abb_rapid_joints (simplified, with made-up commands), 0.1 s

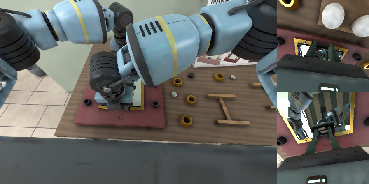R joints 135 -2 -105 105 -83 73 104, 367 80 842, 4 0 -100, 0 -100 0, 40. L joints 125 15 -100 69 97 -83 53, 607 80 846, -1 0 -100, 0 -100 0, 40. Torso joints 341. Base. Camera 204 2 1226, 52 2 -85, 4 -100 0
T_ROB_R: MoveAbsJ [134.9,-2.0,-105.1,105.0,-82.8,72.5,104.1], v10, fine, tool0;
T_ROB_R: g_MoveTo 40.3;
T_ROB_L: MoveAbsJ [125.3,14.5,-100.0,68.7,97.3,-83.5,53.5], v10, fine, tool0;
T_ROB_L: g_MoveTo 40.2;
Set_torso [341.1];
Set_base [0.0,0.0,0.0];

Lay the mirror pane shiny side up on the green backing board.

T_ROB_R: MoveAbsJ [135.1,-2.0,-105.7,104.7,-84.2,72.4,104.5], v60, fine, tool0;
T_ROB_R: g_MoveTo 40.1;
T_ROB_L: MoveAbsJ [124.9,14.4,-99.9,69.1,98.1,-84.2,53.3], v50, fine, tool0;
T_ROB_L: g_MoveTo 40.1;
Set_base [0.0,-0.1,0.0];
